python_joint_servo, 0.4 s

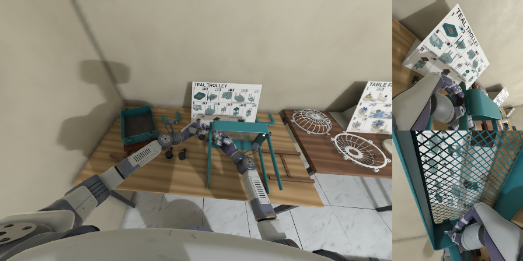R joints 3 6 -10 85 108 -32 30, 578 -55 146, 29 84 45, 87 -5 -48, 0, tips 16 39 124, 17 53 126, 7 44 65, -10 43 57, -22 41 53. L joints 28 29 -48 87 108 -16 30, 583 -11 161, -1 -100 0, -97 1 24, 14, tips 14 -32 124, 24 -61 125, 6 -60 125, -10 -43 56, -22 -42 51. Torso joints 691. Base. Head 5 49. Camera 128 7 679, 65 5 -76, 8 -100 0
right.servo_j([0.056, 0.104, -0.175, 1.485, 1.888, -0.550, 0.516])
right.gripper.move(0.000)
right.move_thumb(0.016, 0.039, 0.124)
right.move_index(0.017, 0.053, 0.126)
right.move_middle(0.007, 0.044, 0.065)
right.move_ring(-0.010, 0.043, 0.057)
right.move_little(-0.022, 0.041, 0.053)
left.servo_j([0.483, 0.498, -0.845, 1.512, 1.892, -0.281, 0.527])
left.gripper.move(0.014)
left.move_thumb(0.014, -0.032, 0.124)
left.move_index(0.024, -0.061, 0.125)
left.move_middle(0.006, -0.060, 0.125)
left.move_ring(-0.010, -0.043, 0.056)
left.move_little(-0.022, -0.042, 0.051)
torso.move(0.691)
base.move(0.000, 0.000, 0.000)
head.move(0.082, 0.859)

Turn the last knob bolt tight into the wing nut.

right.servo_j([0.056, 0.103, -0.176, 1.486, 1.887, -0.549, 0.516])
right.move_thumb(0.018, 0.045, 0.122)
right.move_index(0.018, 0.045, 0.123)
right.move_little(-0.021, 0.041, 0.054)
left.servo_j([0.268, 0.148, -0.333, 1.321, 2.091, -0.685, -0.455])
left.gripper.move(0.000)
left.move_thumb(0.014, -0.043, 0.121)
left.move_index(0.023, -0.054, 0.124)
left.move_middle(0.006, -0.055, 0.123)
left.move_ring(-0.011, -0.042, 0.056)
head.move(0.083, 0.859)
